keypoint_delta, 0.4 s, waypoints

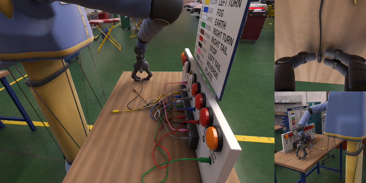R 7 526 1016, 2 98 22, -100 0 9, 21, tips 0 -23 159, 15 21 160, -15 21 160. Base. Camera 538, -3 53 85, 100 6 0

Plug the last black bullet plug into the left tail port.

R500509500505499500496499501t500500500i500501500m500500500 B500500500
